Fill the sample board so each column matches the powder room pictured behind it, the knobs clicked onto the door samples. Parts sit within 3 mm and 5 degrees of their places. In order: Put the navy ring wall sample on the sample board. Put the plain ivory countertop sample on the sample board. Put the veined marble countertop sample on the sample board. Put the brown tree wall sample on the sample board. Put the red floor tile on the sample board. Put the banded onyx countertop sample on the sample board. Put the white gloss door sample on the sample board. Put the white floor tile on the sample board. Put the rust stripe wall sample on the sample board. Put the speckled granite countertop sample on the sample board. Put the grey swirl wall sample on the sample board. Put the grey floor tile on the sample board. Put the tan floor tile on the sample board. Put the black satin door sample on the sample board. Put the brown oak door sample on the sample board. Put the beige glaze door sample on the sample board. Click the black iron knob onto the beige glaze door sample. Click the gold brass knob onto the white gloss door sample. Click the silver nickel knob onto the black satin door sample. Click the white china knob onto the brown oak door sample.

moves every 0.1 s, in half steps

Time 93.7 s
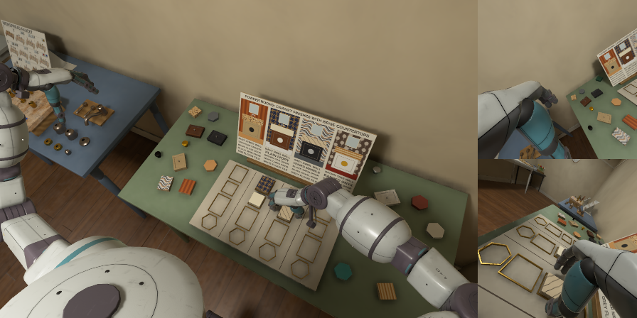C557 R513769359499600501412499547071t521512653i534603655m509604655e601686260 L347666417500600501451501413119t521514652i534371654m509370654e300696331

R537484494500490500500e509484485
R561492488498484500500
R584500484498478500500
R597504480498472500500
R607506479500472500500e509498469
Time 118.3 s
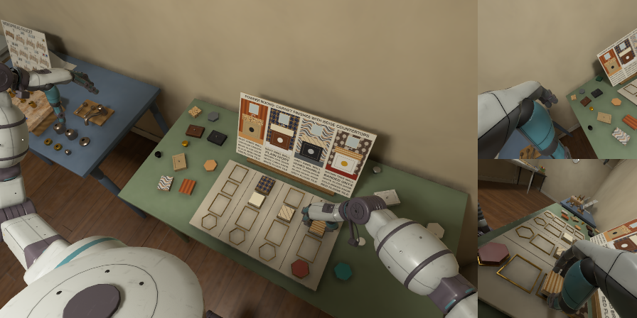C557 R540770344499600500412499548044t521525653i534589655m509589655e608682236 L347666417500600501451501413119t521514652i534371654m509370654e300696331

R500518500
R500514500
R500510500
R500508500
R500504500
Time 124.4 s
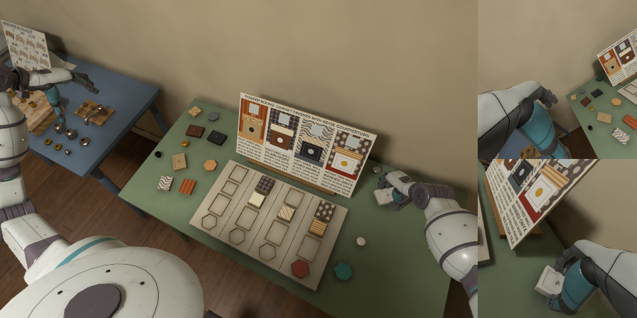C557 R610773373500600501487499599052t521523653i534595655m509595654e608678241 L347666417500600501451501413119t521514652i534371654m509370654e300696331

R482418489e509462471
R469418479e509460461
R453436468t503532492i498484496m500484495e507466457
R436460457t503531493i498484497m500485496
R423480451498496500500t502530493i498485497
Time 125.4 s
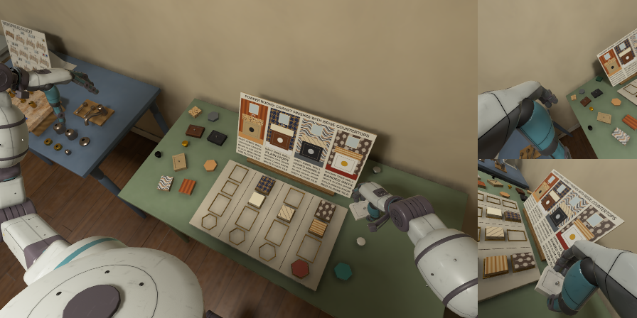C557 R577754351501600502472499596052t521522653i533594654m509594654e610668219 L347666417500600501451501413119t521514652i534371654m509370654e300696331

R420502458498464502500
R423502461500462502500
R425498461500462502500
R425500461498464502500
R425500461498464502500
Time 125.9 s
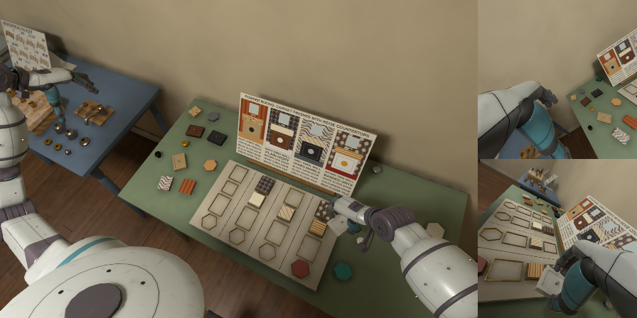C557 R557754339501600501442499582052t521522653i533594654m509594654e610669216 L347666417500600501451501413119t521514652i534371654m509370654e300696331

R423500461500462502500e499502508
R423502463500462502500e500500512
R425504463498464502500e501502518
R433516464498466502500e500510522
R442528470500470502500
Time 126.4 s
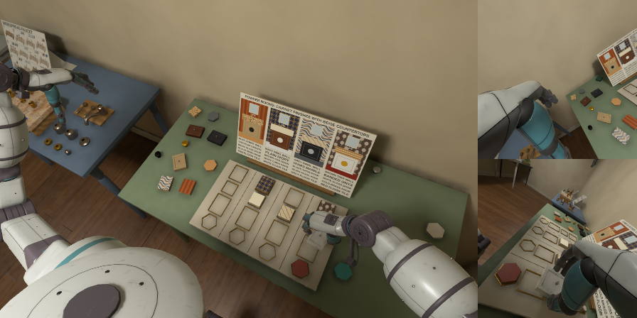C557 R537755329500600501419500558052t521522653i533594654m509594654e610670219 L347666417500600501451500413119t521514652i534371654m509370654e300696331

R457544479500478502500
R472552485498486502500
R487550494
R494540499500498500500
R498522500
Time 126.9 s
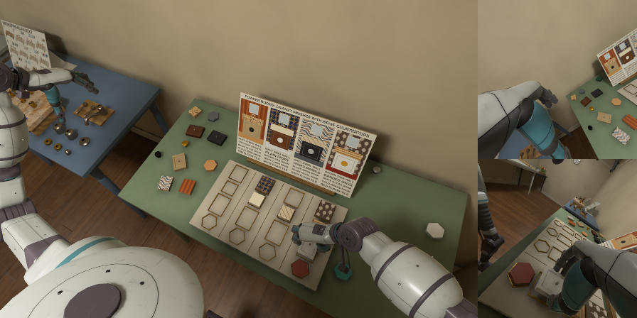C557 R530767325500600501413499548052t521522653i533594654m509594654e610676224 L347666417500600501451501413119t521514652i534371654m509370654e300696331

hold
hold
hold
R502506500
R502512498
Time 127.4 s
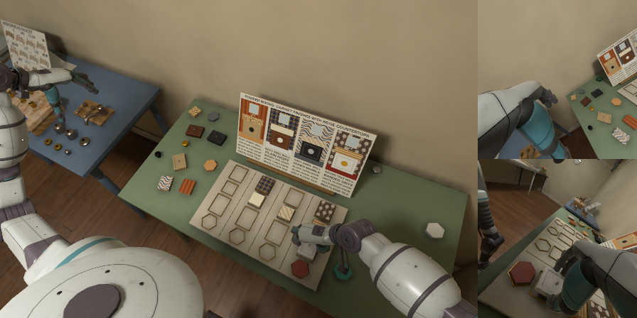C557 R530769325500600501412499548052t521522653i533594654m509594654e609676224 L347666417500600501451501413119t521514652i534371654m509370654e300696331

R502516498
R500518500e499504508
R500518500e501500508
R500514500
R500508500
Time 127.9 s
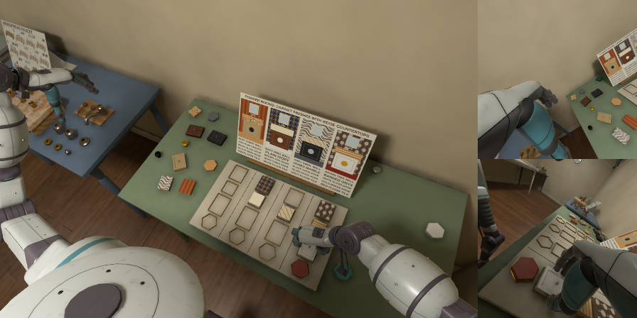C557 R530773325500600501413499548052t521522653i533594654m509594654e609677225 L347666417500600501451501413119t521514652i534371654m509370654e300697331

R500508500
hold
hold
Rt501530493m500486496
hold
Rt501523495i499489498m500489497
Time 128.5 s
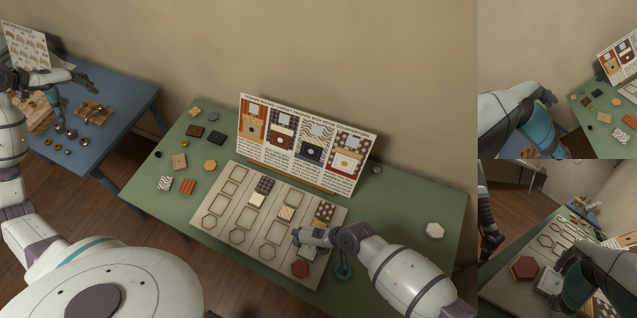C557 R530774325500600501413499548052t521522653i533594654m509594654e609678225 L347666417500600501451501413119t521514652i534371654m509370654e300696331

Rt501508499i500496499m500496499
R500498500t501500500i500501500m499500500
Rt500499500
Ri500501500m500501500
Rt500499500i500501500
Rt500498500i500503500m500503500
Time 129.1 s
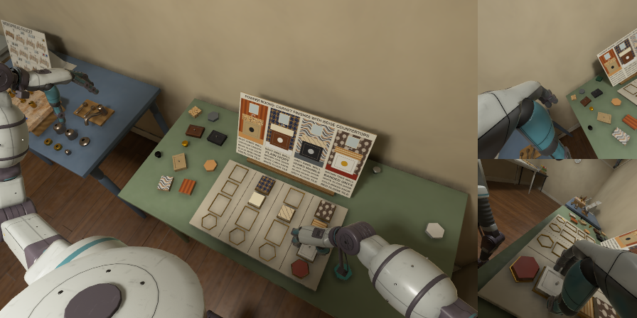C557 R530774325500600501412499548058t521519653i533597654m509597655e609678225 L347666417500600501451501413119t521514652i534371654m509370654e300696331

Rt500493500i500506500m500507500
R500498500t500493500i500507500m500508500
R500484500t501495500i500504500m500504500
R500470500t501499500
R508468501
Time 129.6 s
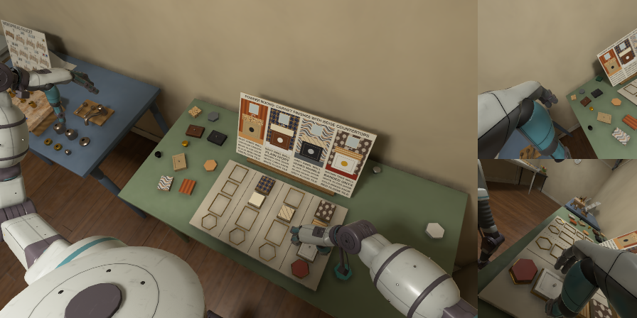C557 R531770325500600501412499548071t521513653i533603655m509603655e610677224 L347666417500600501451501413119t521514652i534371654m509370654e300696331

R520474503
R544484505
R566492507
R586498508
R600500511498502500500e499490480
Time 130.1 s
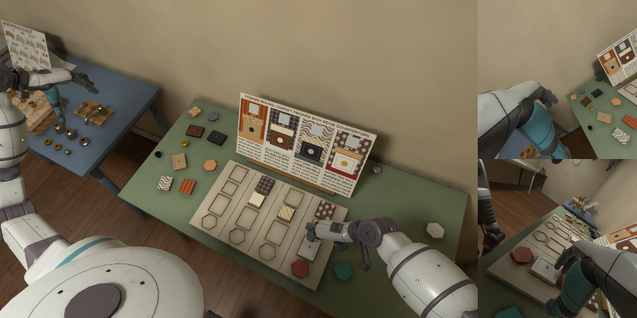C557 R547767327500600501413499548070t522513653i533603655m509603655e610675219 L347666417500600501451501413119t521514652i534371654m509370654e300697331

R608502512e500490486
R607502514e500496490
R608506512e501500494
R609502512500502498500e500498500
R608502512e500502502
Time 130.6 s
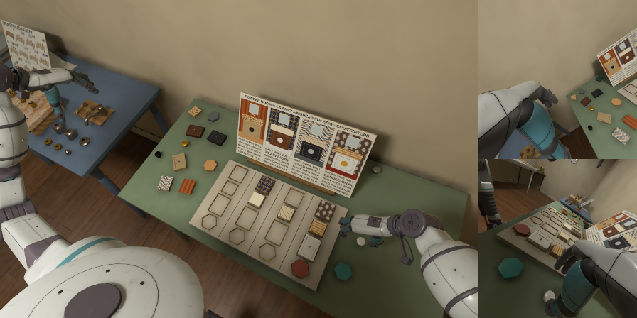C557 R576767331500600501413499550070t522513653i533603655m509603655e610673217 L347666417500600501451501413119t521514652i534371654m509370654e300697331

R608502512e500502510
R608504512498502500500e501502518
R607502514e500504522
R607502514e500506526
R608504512500502498500e499508530
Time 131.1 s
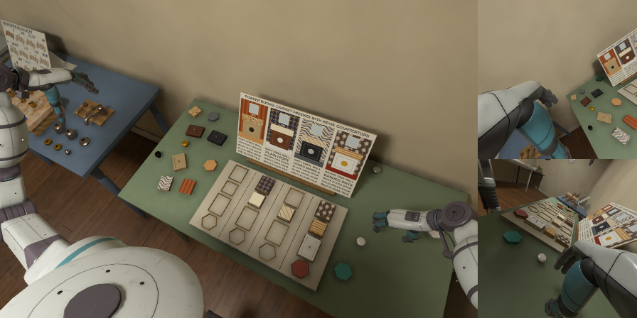C557 R605768334499600500414499551070t522513653i533603655m509603655e610675221 L347666417500600501451501413119t521514652i534371654m509370654e300696331

R608502512e498508536
R608502512e499508544
R606506512
R604508511498502498500
R595506514
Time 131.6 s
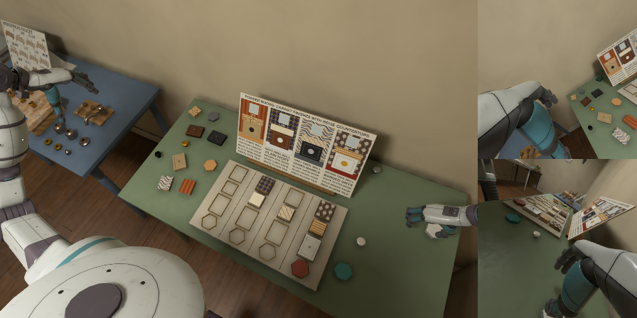C557 R633769338498600501414498552070t522513653i533603655m509603655e609679234 L347666417500600501451501413119t521514652i534371654m509370654e300696331

R580512509
R556518507
R534520506
R516514503
hold
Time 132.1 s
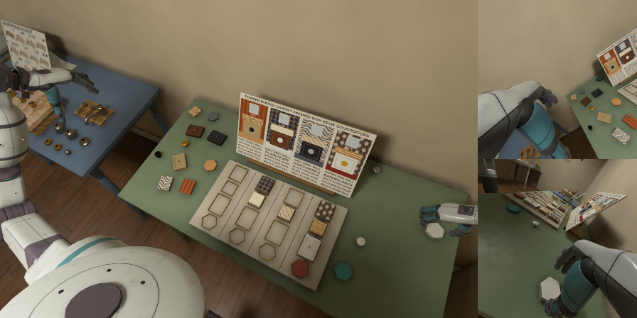C557 R644773339499600501414499552070t522513653i533603655m509603655e606683246 L347666417500600501451501413119t521514652i534371654m509370654e300696331

hold
R498502500
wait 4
R500500500
hold
hold
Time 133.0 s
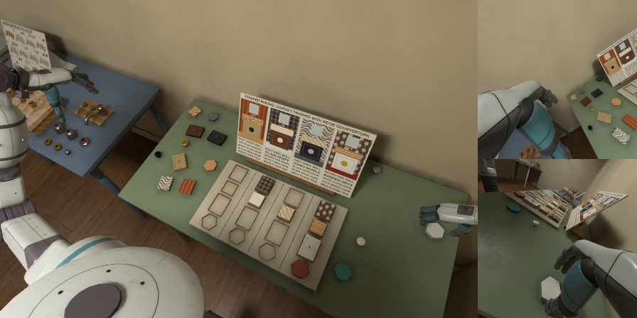C557 R644773339500600500414500552070t522513653i533603655m509603655e606683246 L347666417500600501451501413119t521514652i534371654m509370654e300696331

R502516500e496500510
R502530500500502498500
R502534500
R502528500
R502516500
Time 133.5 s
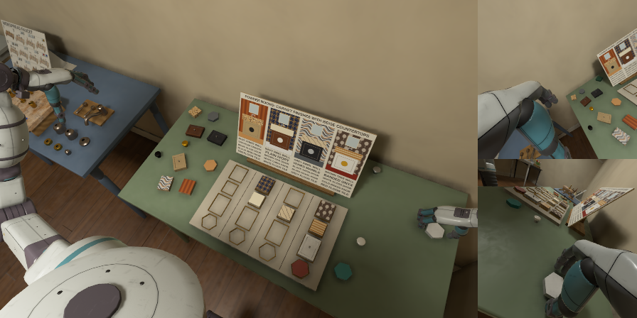C557 R644779339500600500415500553070t522513653i533603655m509603655e605686248 L347666417500600501451501413119t521514652i534371654m509370654e300696331

R500504500
hold
hold
hold
hold
R500502500t500504500i500496500m500496500
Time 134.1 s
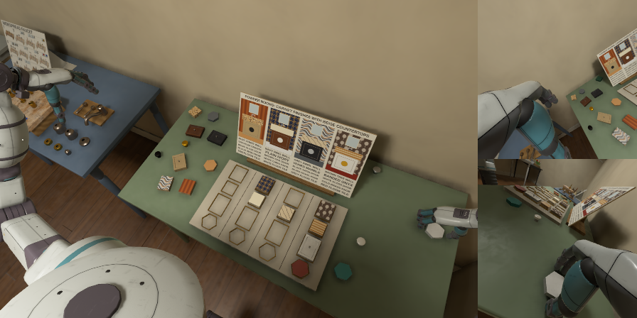C557 R644780339501600501415500553070t522513653i533603655m509603655e605686248 L347666417500600501451501413119t521514652i534371654m509370654e300696331

Rt500508500i500493500m500493500
Rt500510500i500490500m500490500
Rt500511500i500490500m500490500
Rt500505500i500494500m500498500
Rt500506499i500498500m500497499
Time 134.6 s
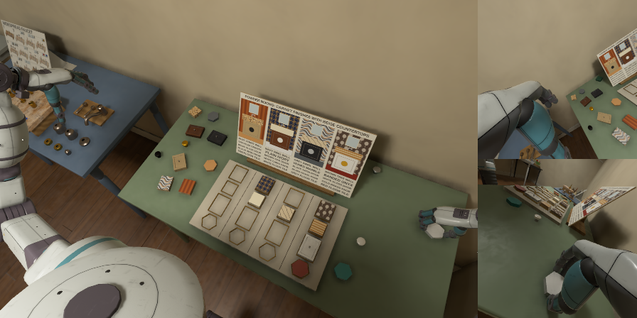C557 R644780339501600501415500553051t522522654i534593655m509594655e605686248 L347666417500600501451501413119t521514652i534371654m509370654e300696331

Rt501519496i499492498m500491497
R500498500t502531492i499486497m500485495
R500486500t503531492i499485497
R496468501t503533491i498482496m499482495
R482450501500498500500
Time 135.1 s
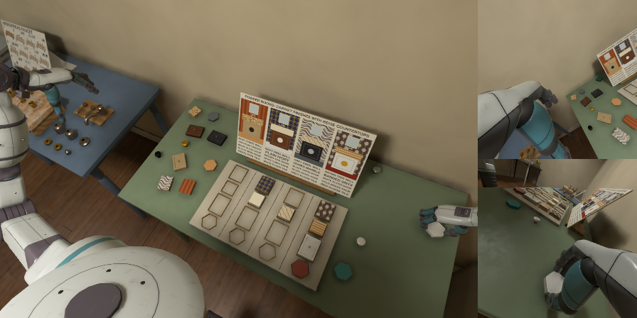C557 R644776339501600501415500552048t522525653i533592654m509593654e606685247 L347666417500600501451501413119t521514652i534371654m509370654e300696331

R462444500500496500500
R433452499500494502500e515464450
R411464499500492502500e513468449
R396480501500490502500e508478453
R390492502500490502500e504488462
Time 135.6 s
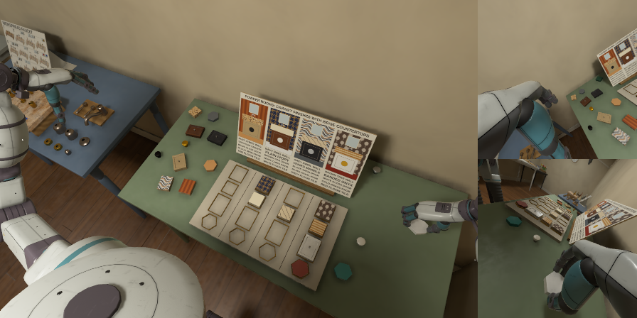C557 R622766339501600500411501546048t522525653i533592654m509592654e609676234 L347666417500600501451501413119t521514652i534371654m509370654e300696331

R388500502500490502500e503494470
R388500502500490502500t502532492e502496478
R389502500500490502500e501498484
R390498502502490502500e500498490
R390500502502490502500t502531492i499483497m500484496e501500496
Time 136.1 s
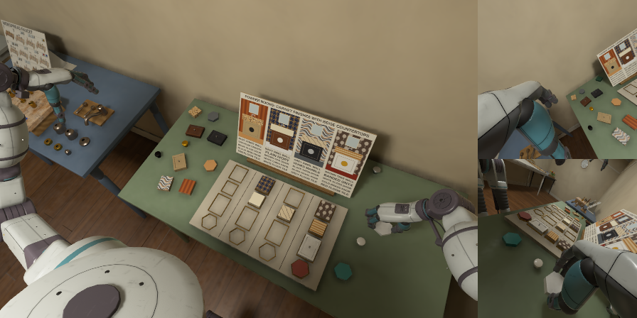C557 R593766339501600501408501538048t522524653i533592654m509592654e610675228 L347666417500600501451501413119t521514652i534371654m509370654e300696331

R389500500500490502500e500502500
R389502500500490502500e501502508
R390498502500490502500t502530493i499485497m499485496e500500514
R390500502500490502500t502529493e499504520
R390498502500490502500t502528493e498504524
